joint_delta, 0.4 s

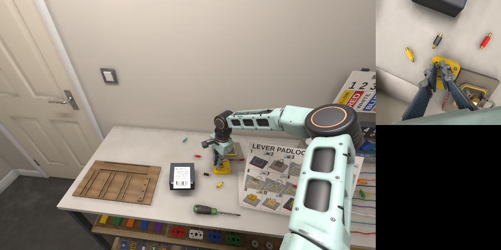R joints 30 68 58 92 -66 59 -82, 565 67 70, 0 0 -100, 75 66 0, 10. Torso joints 446. Base. Camera 5 146 773, 77 10 -63, 13 -99 0

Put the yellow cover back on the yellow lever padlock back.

R490468478549511465714499 B500500500
